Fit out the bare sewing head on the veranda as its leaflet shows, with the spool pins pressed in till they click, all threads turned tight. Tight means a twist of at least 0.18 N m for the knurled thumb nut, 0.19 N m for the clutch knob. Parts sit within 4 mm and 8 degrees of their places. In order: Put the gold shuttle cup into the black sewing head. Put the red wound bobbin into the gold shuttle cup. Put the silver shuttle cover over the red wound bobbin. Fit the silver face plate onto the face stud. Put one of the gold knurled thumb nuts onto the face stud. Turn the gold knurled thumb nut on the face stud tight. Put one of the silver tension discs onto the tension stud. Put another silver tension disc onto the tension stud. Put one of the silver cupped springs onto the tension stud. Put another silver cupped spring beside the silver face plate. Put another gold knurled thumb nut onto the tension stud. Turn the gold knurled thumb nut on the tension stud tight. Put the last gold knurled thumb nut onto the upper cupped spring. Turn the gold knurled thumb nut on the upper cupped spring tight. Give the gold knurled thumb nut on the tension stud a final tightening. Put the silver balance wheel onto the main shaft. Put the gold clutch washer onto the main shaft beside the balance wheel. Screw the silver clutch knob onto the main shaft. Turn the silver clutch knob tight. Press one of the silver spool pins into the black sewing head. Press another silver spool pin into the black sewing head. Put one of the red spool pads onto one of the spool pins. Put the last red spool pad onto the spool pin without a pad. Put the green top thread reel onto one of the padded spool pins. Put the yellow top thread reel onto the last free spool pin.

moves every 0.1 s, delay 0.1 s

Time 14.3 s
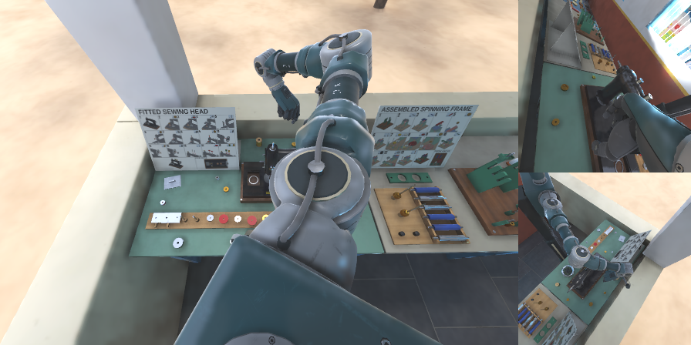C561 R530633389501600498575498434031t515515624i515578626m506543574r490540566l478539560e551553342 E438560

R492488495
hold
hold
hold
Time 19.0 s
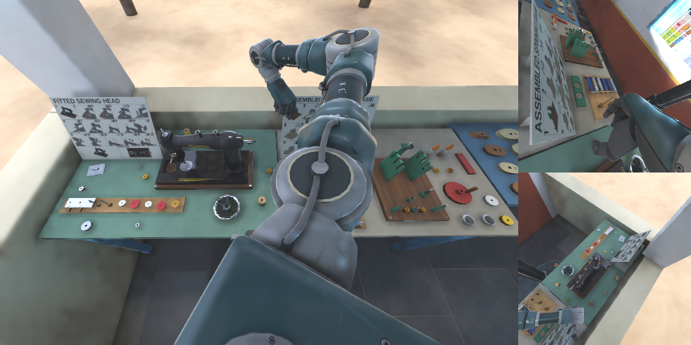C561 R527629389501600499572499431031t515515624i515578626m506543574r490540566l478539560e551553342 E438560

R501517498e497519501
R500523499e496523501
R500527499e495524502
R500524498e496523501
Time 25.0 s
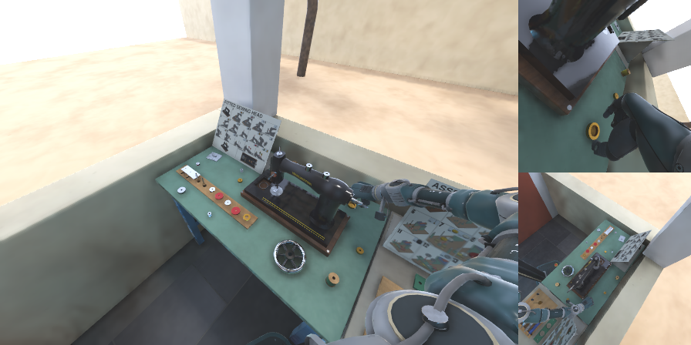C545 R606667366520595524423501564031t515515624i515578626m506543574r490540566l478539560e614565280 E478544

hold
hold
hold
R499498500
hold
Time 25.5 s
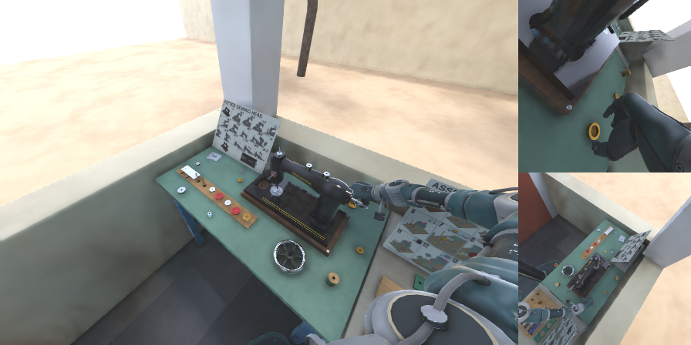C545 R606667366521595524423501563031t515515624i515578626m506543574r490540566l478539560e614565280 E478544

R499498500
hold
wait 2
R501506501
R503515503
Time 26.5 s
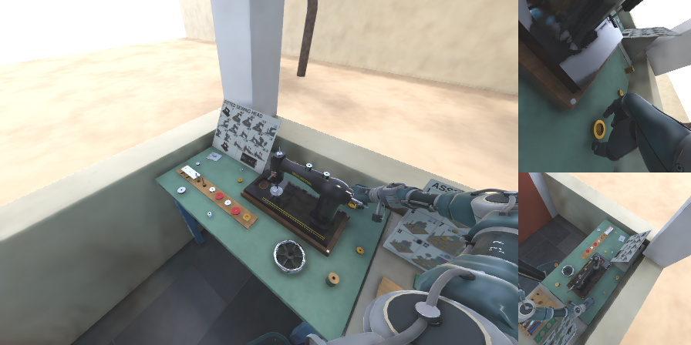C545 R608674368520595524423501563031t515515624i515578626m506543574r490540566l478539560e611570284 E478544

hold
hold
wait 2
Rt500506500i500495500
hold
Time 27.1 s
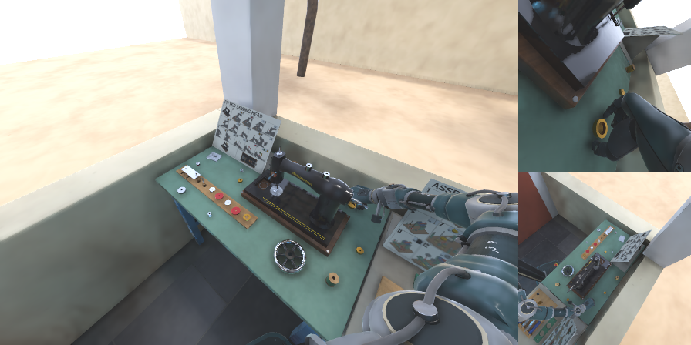C545 R608675368520595524423501563031t515515624i515578626m506543574r490540566l478539560e611571284 E478544

Ri500494500
Rt500505500i500494500
Ri500494500
Rt500504500i500494500
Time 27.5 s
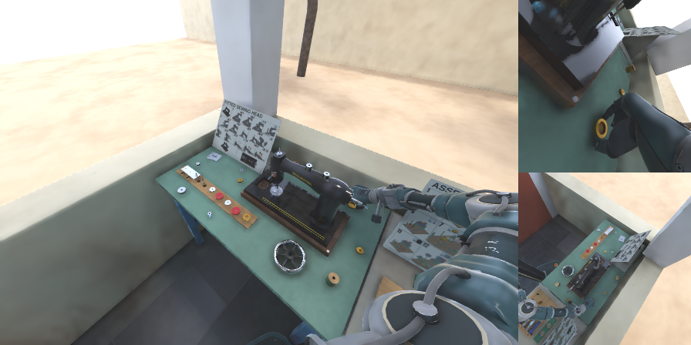C545 R608675368520595524423501563021t515522625i515572626m506543574r490540566l478539560e611571284 E478544

Ri501495499
Rt501507498i502491498m500500497r500500497l501500498
Rt501506499i501493499
Rt500505499i500495499m500500497r500500497l501500497
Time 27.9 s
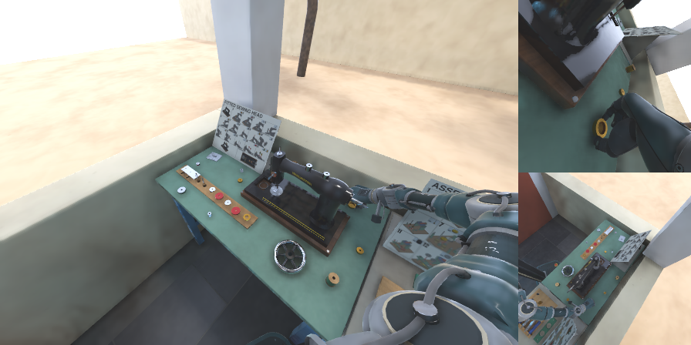C545 R608675368520595524423501563018t515524624i515570625m506543572r490540564l479539558e611571284 E478544

R499494499m500500497r500500497
R499483499501501500500m500500497l500500498
R498467498502502501500t500505499r500501498l500501498
R497454495504503502500
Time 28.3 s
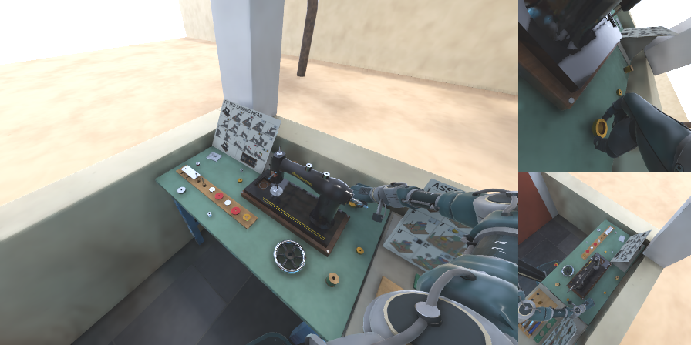C545 R608671368521595525423500564018t515523624i515570625m506543569r490540561l479540556e612569283 E478544

R496447492506505504500
R494445489508508505500
R493445488510509507500
R492446486511510508500
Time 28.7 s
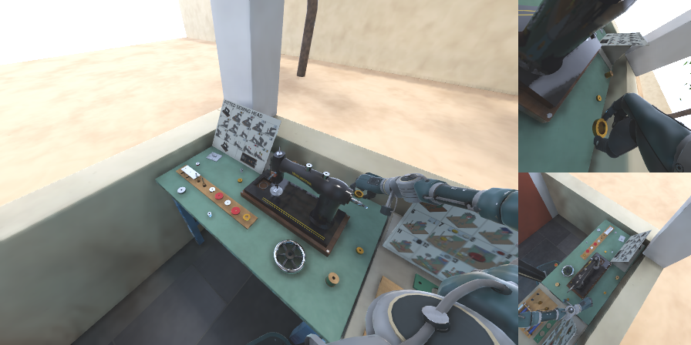C545 R606646365517593533431487571018t515523624i515570625m506543568r490541561l479540555e620554268 E478544

R491448486511512508500
R489449485510515508500
R488455488508517507500
R487465493504519505500
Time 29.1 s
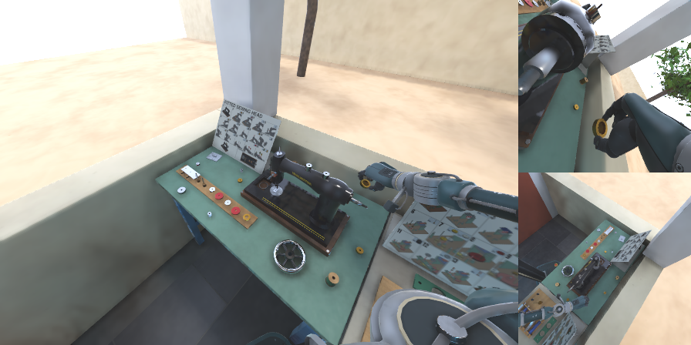C545 R603628361515589543446471579018t515523624i515570625m506543568r490541561l479540555e622547255 E478544

R487477499499521503500
R486488504493522501500t501505499i501495499
R485497507489523500500
R485505509486523499500
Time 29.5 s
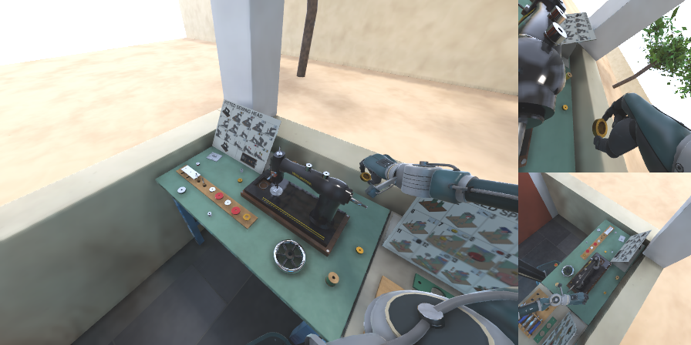C545 R598620361525592530478475594018t515523624i515570625m506543568r490541561l479540555e621539257 E478544

R484504508485522499500
R485498506486520499500t500506499m500501499r500501499
R483486503488516499500i500494499l500500499
R481473501491513499500t500507499i501493499m500501498r500501498
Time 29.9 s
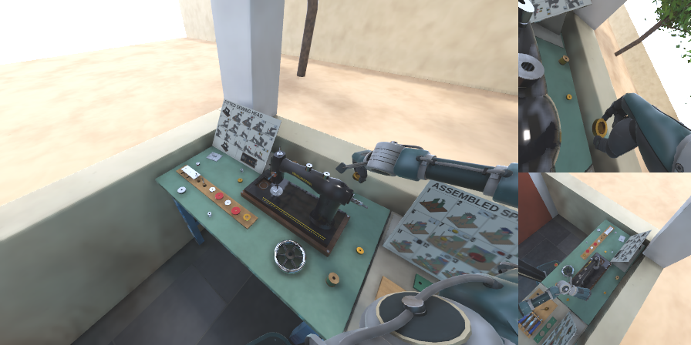C545 R593620362531595506503493600018t515523624i515570625m506544568r490541560l479540555e619545267 E478544

R482467498494509499500t500508499m500500498l500500498
R486470497497505499500m500500498r500501498
R492479497t500506499
R497490498t500504499i500495499r499500500
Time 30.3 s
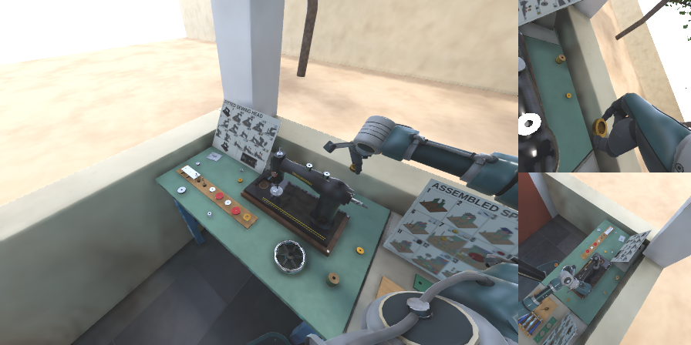C545 R586608362532595495514500599018t515524624i515570626m506544566r490542558l478541553e618553273 E478544

R499497498499500500500m500500501r500499501l500500501
Rm500500502r500499502
Rl501500502
R499497499
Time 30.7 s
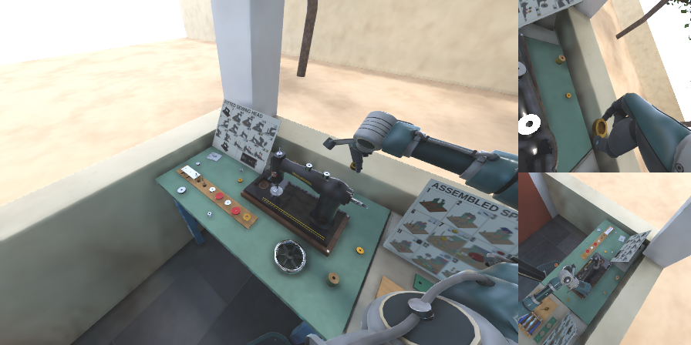C545 R586607362531595494514502599019t515523624i515570625m506544567r490541559l478540554e618553273 E478544

R499492499e500491499
R499484499e500482499
R500476499e500477499
R499474498e501479499
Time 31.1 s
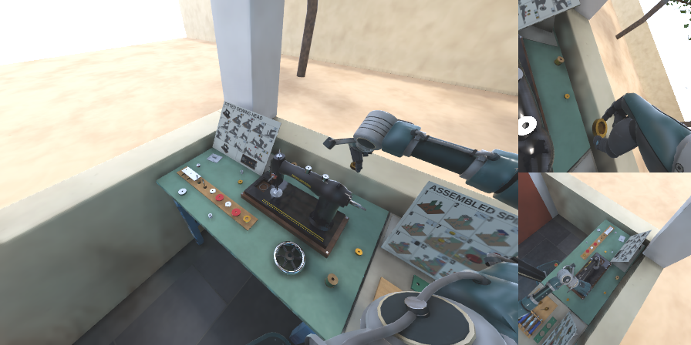C545 R586606362531595494514501599019t515523624i515570625m506544567r490541560l479540555e617553273 E478544

R499475498e501480499
R499478499e500479499
R500479499e500478499
R500481499e501479499
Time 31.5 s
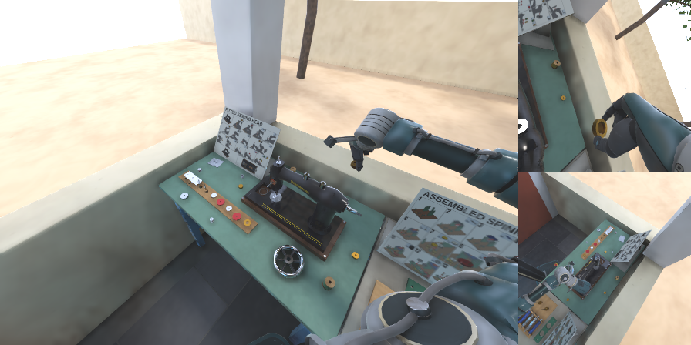C545 R586605362531595494514501599019t515523624i515570625m506544567r490541560l479540555e618554273 E478544

R499479499e500479499
R499479499e501479499
R499481498e500480499
R499487498e501482500
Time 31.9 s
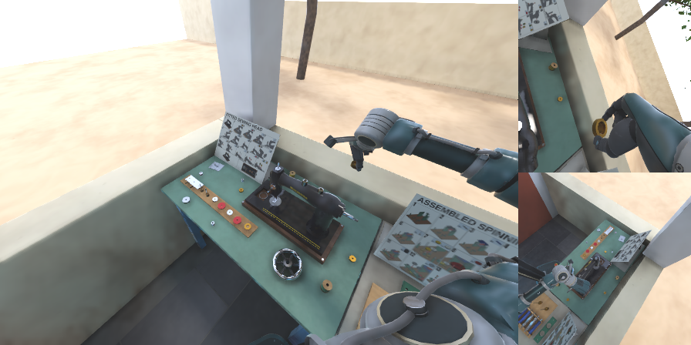C545 R586605362531595494514501599019t515523624i515570625m506544567r490541560l479540555e617554273 E478544

R499495498
hold
hold
hold
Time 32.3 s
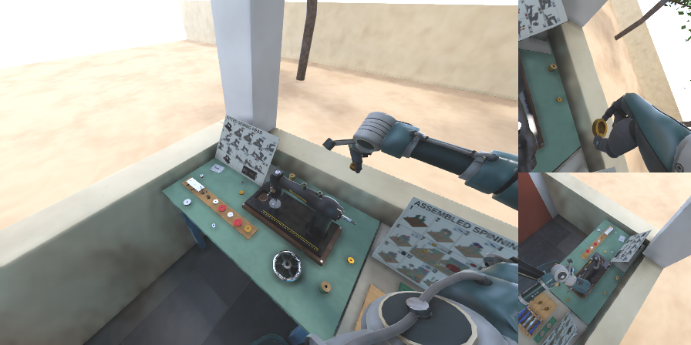C545 R586608362531595494514502599019t515523624i515570625m506544567r490541560l479540555e617553273 E478544

R499498498501500500500
B501501499
B506505496
B514512491
B523521486
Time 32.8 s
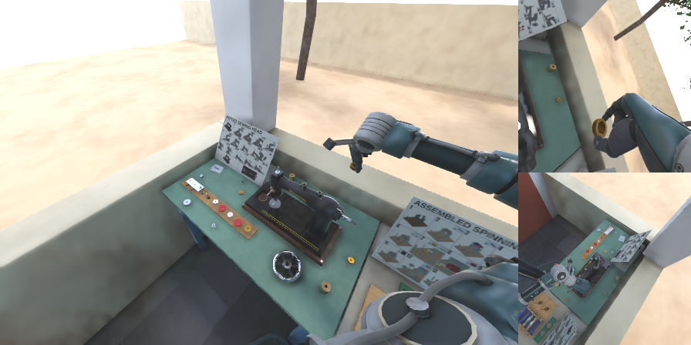C545 R585607362531595495514501599019t515523624i515570625m506544567r490541560l479540555e617553273 E478544

B531528482
B538533478
B544537474
R500500501 B548541470
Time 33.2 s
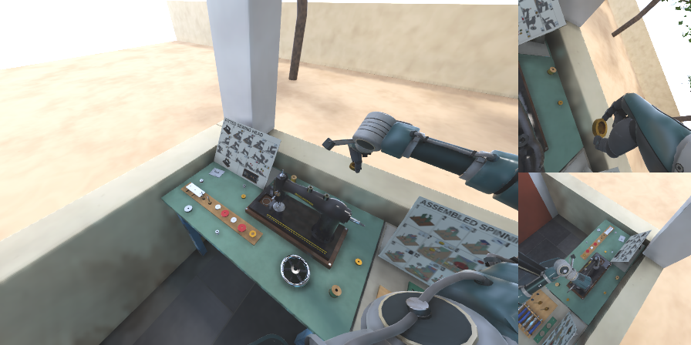C545 R585607362531595495514501599019t515523624i515570625m506544567r490541560l479540555e617553274 E478544

B551544469
B553545468
B553545468
B552544468
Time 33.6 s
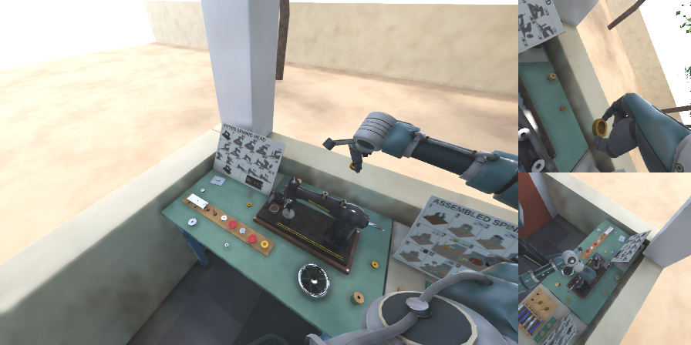C545 R586607362531595495514501599019t515523624i515570625m506544567r490541560l479540555e615553274 E478544

B549542470
B544538473
B539533477
B532528480
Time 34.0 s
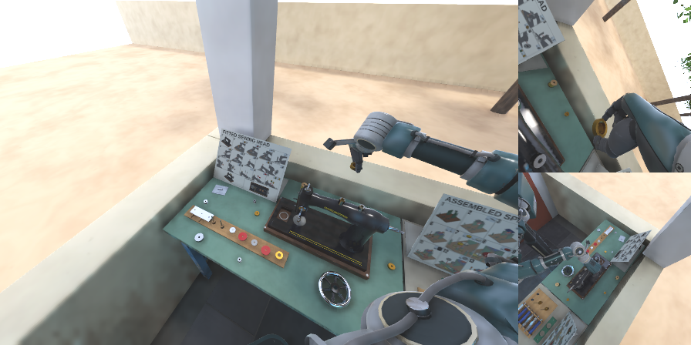C545 R586607362531595495514501599019t515523624i515570625m506544567r490541560l479540555e617552273 E478544

B525522484
B516515489
B508507495
B504505497
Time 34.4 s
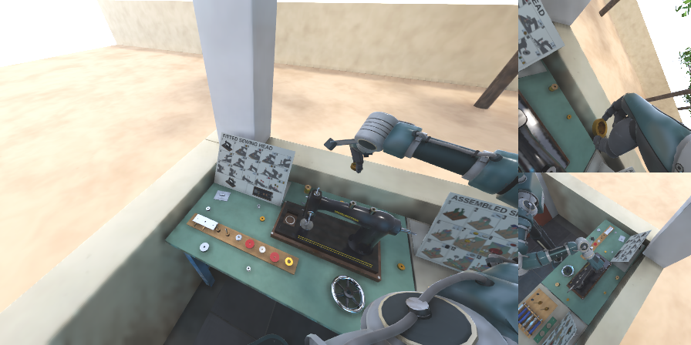C545 R587607362531595495514501599019t515523624i515570625m506544567r490541560l479540555e619552272 E478544

B506509495
B512519490
B519530484
B525539480
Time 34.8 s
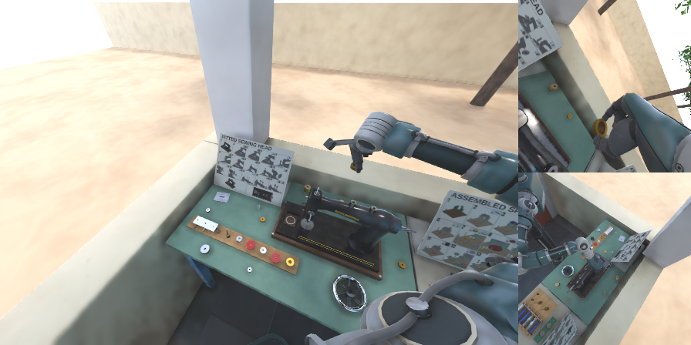C545 R585608362531595495514501599019t515523624i515570625m506544567r490541560l479540555e616553273 E478544

B530546476
B533551473
B536554470
B538556468
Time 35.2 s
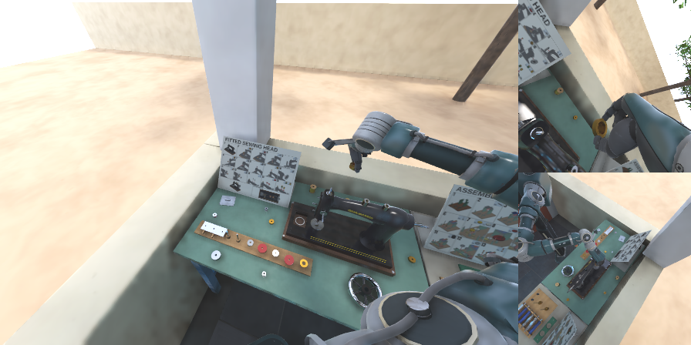C545 R585607362531595495514501599019t515523624i515570625m506544567r490541560l479540555e617553273 E478544

B539557468
B538557468
B536555470
B534552472
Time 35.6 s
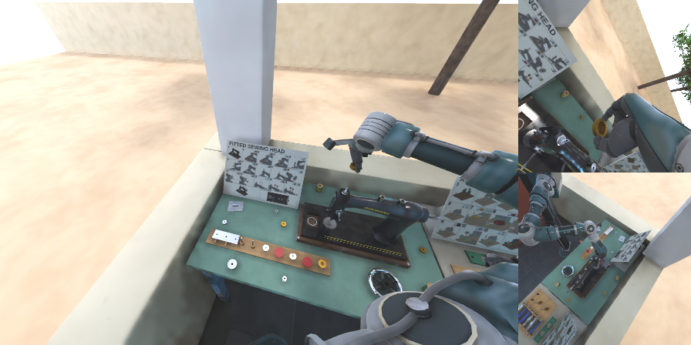C545 R586607362531595495514501599019t515523624i515570625m506544567r490541560l479540555e618553273 E478544

B530547475
B526540478
B521532482
B515523487
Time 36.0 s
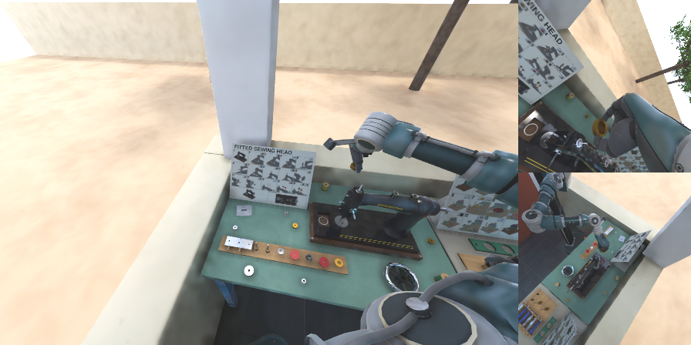C545 R586607362531595495514501599019t515523624i515570625m506544567r490541560l479540555e619553273 E478544

B509514492
hold
hold
hold
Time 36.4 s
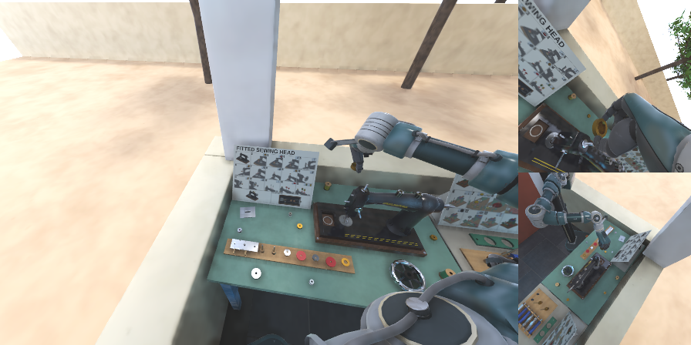C545 R587607362531595495514501599019t515523624i515570625m506544567r490541560l479540555e619552272 E478544

hold
hold
hold
hold
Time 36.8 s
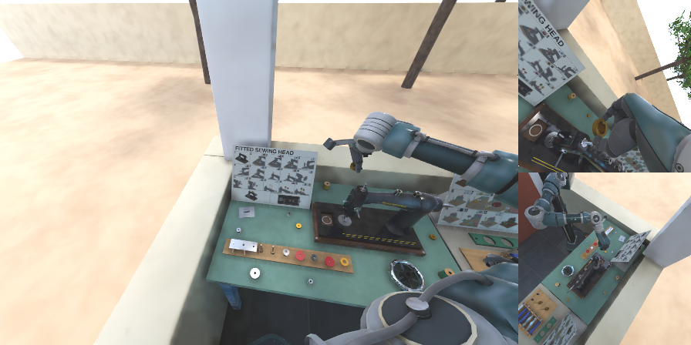C545 R586607362531595495514501599019t515523624i515570625m506544567r490541560l479540555e617553273 E478544

hold
hold
E496500
E476504
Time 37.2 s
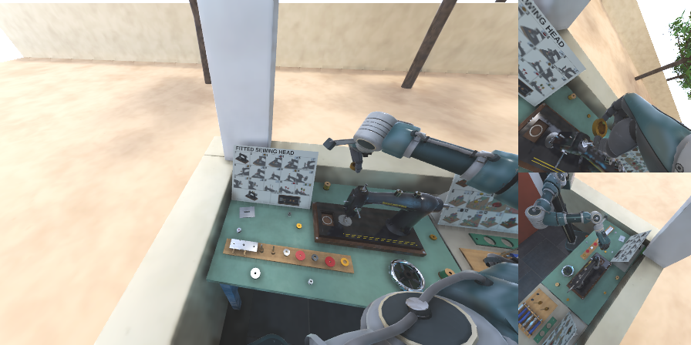C545 R586607362531595495514501599019t515523624i515570625m506544567r490541560l479540555e618553273 E478544

E445509
E412515
E392518
E390519
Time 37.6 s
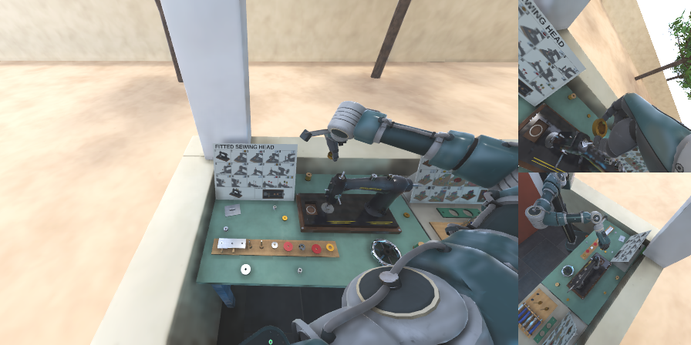C547 R561606374532595500497501600019t515523624i515570625m506544567r490541560l479540555e607552292 E468546

E409515
E443510
hold
hold
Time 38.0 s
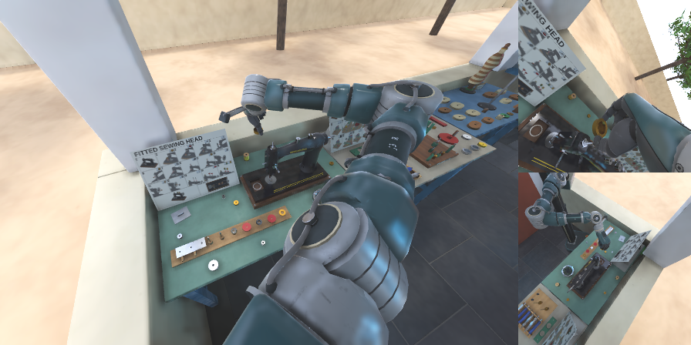C551 R497605386529595513458501591019t515523624i515570625m506544567r490541560l479540555e572550329 E445550

hold
hold
hold
hold
R498510497
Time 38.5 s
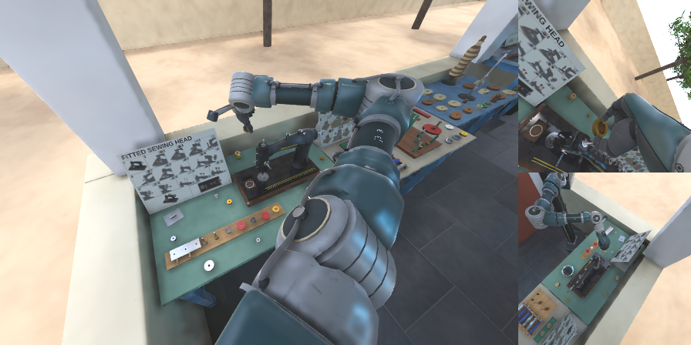C551 R491605386529595514455501589019t515523624i515570625m506544567r490541560l479540555e568550331 E443550

R496523496
R491538493500500499500
R485546492501500498500
R481551490501500497500
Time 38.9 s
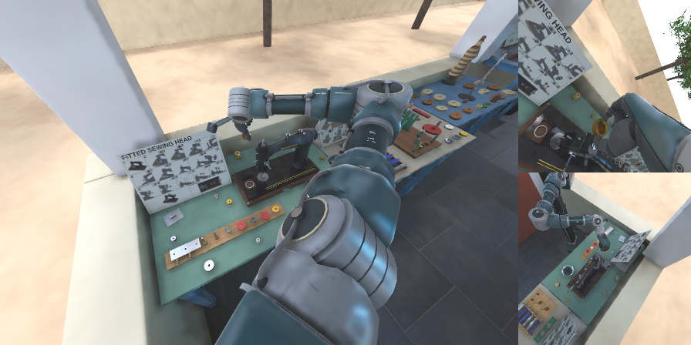C551 R487619384530594514455501589019t515523624i515570625m506544567r490541560l479540555e564557334 E443550

R478550489500500497500
R477550487500500497500
R476549487501500497500
R475548487501500496500
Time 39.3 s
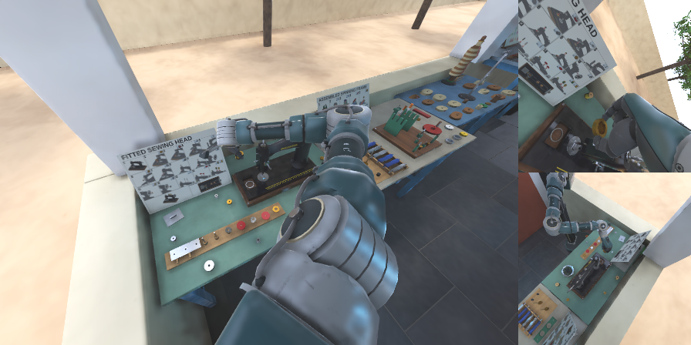C551 R478640379534593514455503589019t515523624i515570625m506544567r490541560l479540555e554573336 E443550

R473547488501500496500
R474548488501500497500e467538496
R477549488501500497500e469533494
R482549490t499505499e473529492
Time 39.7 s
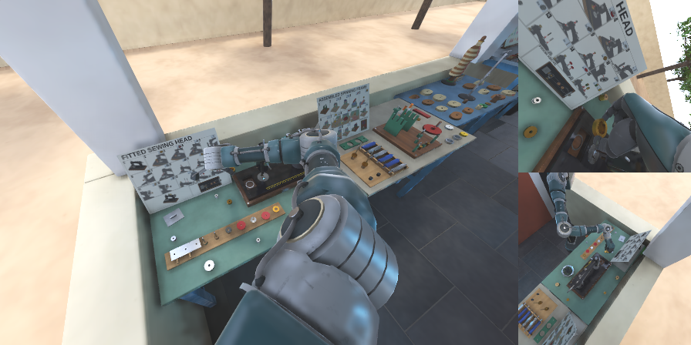C551 R469658375539591515455505589019t515523624i515570625m506544567r490541560l479540555e543586335 E443550

R488547492501499499500t499506499i501494499l500500499
R499538496t499507499i501493499m500500499r500500499
R511528501500500501500t500508499i501492499r500501498
R525516507500500504500m500500498l500501499
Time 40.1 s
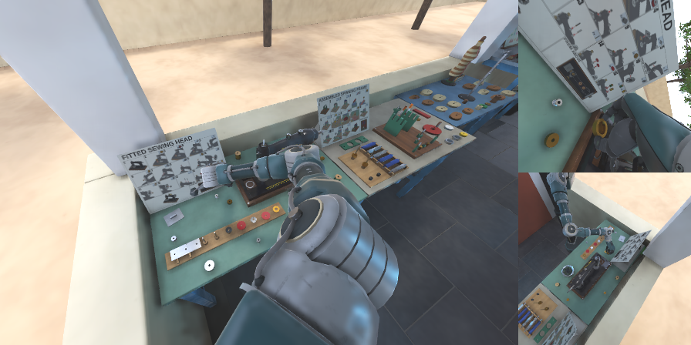C551 R467677373540590515454505589018t514524624i515570626m506544566r490542559l479540554e536598331 E443550

R535508511500500506500t501505499i501494499m500500499
R544503513499500507500t500504499i500495499m500500501r500500501
R546503514499500507500l500499501
R537504512500499505500t500504499m500500502
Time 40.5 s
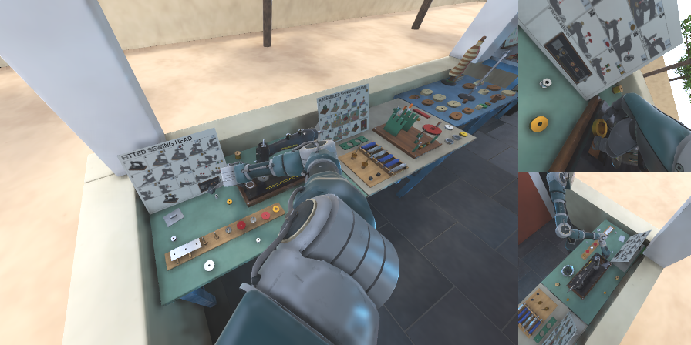C551 R481680378533593514454503589018t514523624i515570626m506544566r490542559l478541553e545593332 E443550

R524506507500499503500t501505499r500499501
R511504503500500502500
hold
R500499499
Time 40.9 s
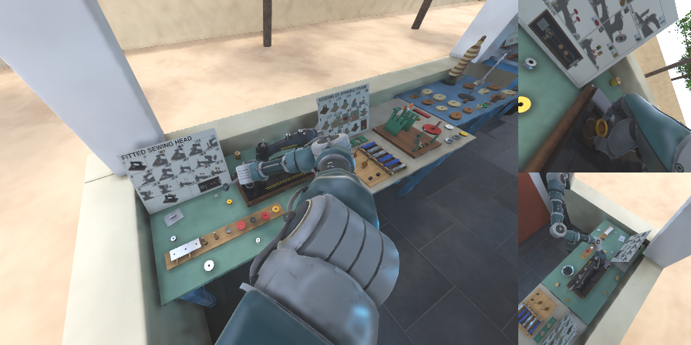C551 R489683381529595514454501589018t515523624i515570626m506544567r490541560l478540554e553588332 E443550

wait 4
R501500498
hold
hold
hold
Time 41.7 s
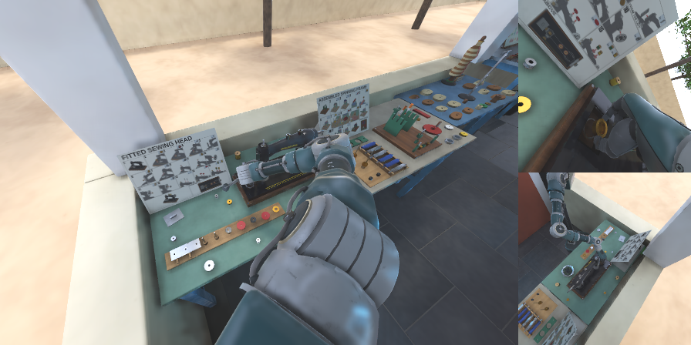C551 R489683381529595514454501589018t515523624i515570626m506544567r490541560l478540554e553588331 E443550

R501502500500500501500
R501504500500500502500
R501505499
R501505499501500501500
R501507499
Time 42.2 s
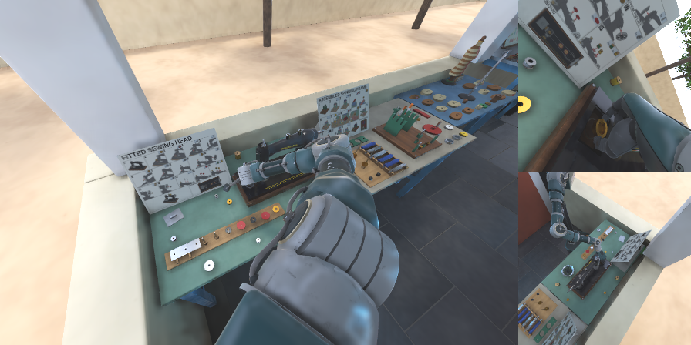C551 R490684381527595514454500589018t515523624i515570626m506544567r490541560l478540554e553588331 E443550

R500508498
R500509498
R500509499
hold
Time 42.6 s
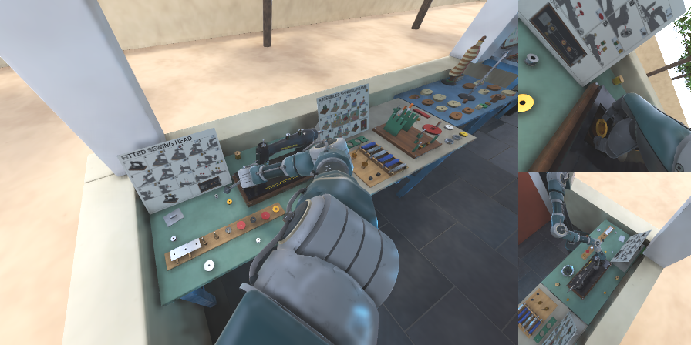C551 R490688381527595515454499589018t515523624i515570626m506544567r490541560l478540554e552591330 E443550

R500501498
hold
hold
Rt500503499i501496499
R500499499t500501500i500499500
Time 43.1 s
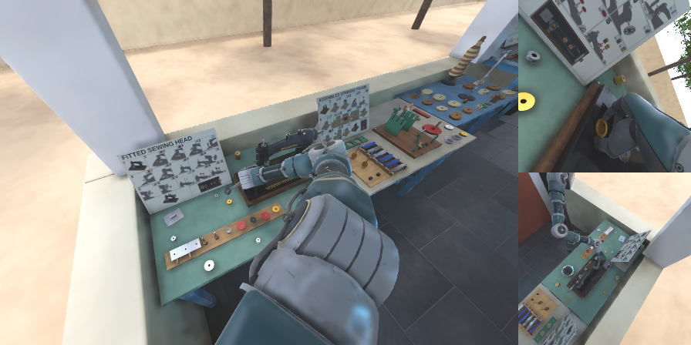C551 R490690381527595515454499589018t515524624i515570626m506544567r490541560l478540554e551592330 E443550

Rt500499500i500501500
Rt500498500i500501500
Rt500498500i500502500
R501497499t500497500i500503500
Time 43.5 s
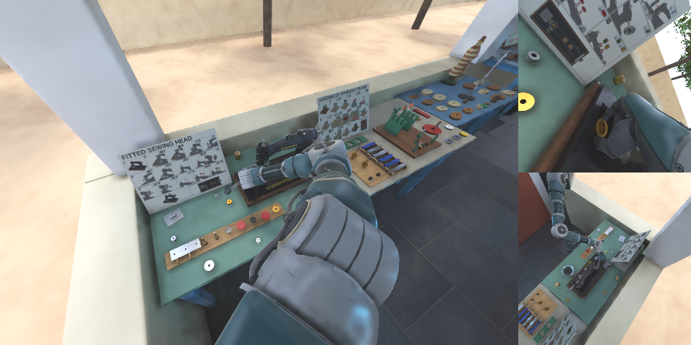C551 R490689381527595515454499589020t515523624i515571626m506544568r490541560l478540554e551592330 E443550

R501489499t500494500i500506500m500500501r500500501l500500501
R500481498t500493500m500500502r500500502l500500502
R496478497500498500500t500496500i500502499m500499505r500499504l500500503e504484506
R492480495499495499500t500500501m500499505r500499504l500500502
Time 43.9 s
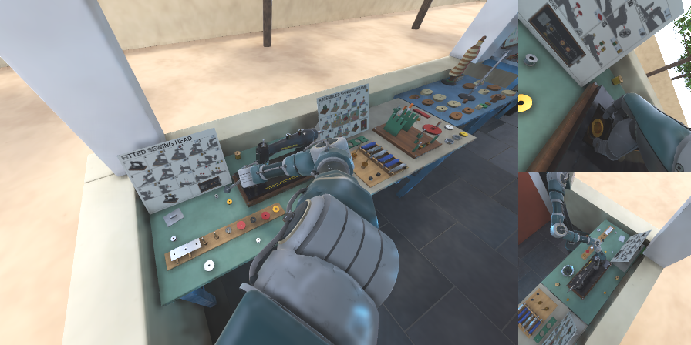C551 R490686381527595515454499589027t515518624i515576626m506544568r490541561l478540555e553589331 E443550

R479486490497488498500i500499500l500500502
R466492485496482498500t500501500m500500502r500500502
R456497480495477497500l501499502
R452500478494474497500
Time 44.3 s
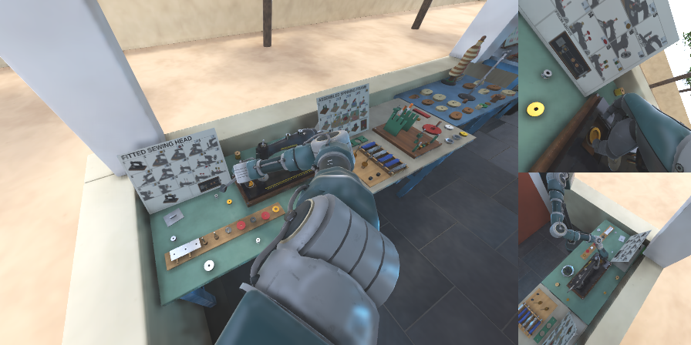C551 R481680378526595516441503580027t515518625i515576625m506543573r490540565l478540558e551586333 E443550

R450500478494473497500
R451500478494473497500
R452501476494473497500
R453502474495472497500
